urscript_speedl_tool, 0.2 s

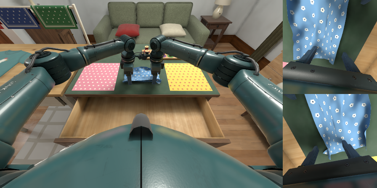R 75 430 464, -1 100 -1, 2 1 100, 76. L -67 430 464, 0 100 0, -1 0 -100, 81. Base. Head 0 52. Camera 1239, 0 79 62, 100 0 0

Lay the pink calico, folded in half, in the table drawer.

speedl(in_tool([-0.001, -0.001, -0.009, 0.00, 0.01, -0.04]), a=5) # right
rq_move(21) # right
speedl(in_tool([0.001, 0.000, -0.010, -0.02, -0.04, 0.00]), a=5) # left
rq_move(11) # left
set_base([0.000, 0.000, 0.00])
set_head([0.00, 0.00])
